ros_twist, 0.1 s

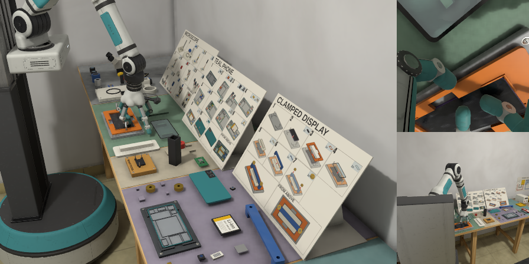R 442 -254 23, -7 12 -99, -99 -16 5, 36, tips 0 -25 132, 113 -36 129, 17 23 133, -14 20 132, -110 -36 132. Base. Camera 463 -1791 747, 14 88 -46, 99 -16 -1

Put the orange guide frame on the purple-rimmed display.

twist: {linear: {x: -0.001, y: 0.000, z: 0.141}, angular: {x: 0.00, y: 0.00, z: 0.00}}
gripper: {position: 0.035}
thumb: {thumb_x: 0.000, thumb_y: 0.000, thumb_z: 0.000}
index: {index_x: 0.000, index_y: 0.000, index_z: 0.000}
middle: {middle_x: -0.014, middle_y: -0.023, middle_z: -0.005}
ring: {ring_x: 0.000, ring_y: 0.000, ring_z: 0.000}
little: {little_x: -0.011, little_y: -0.003, little_z: -0.013}
cmd_vel: {linear: {x: 0.000, y: 0.000}, angular: {z: 0.00}}
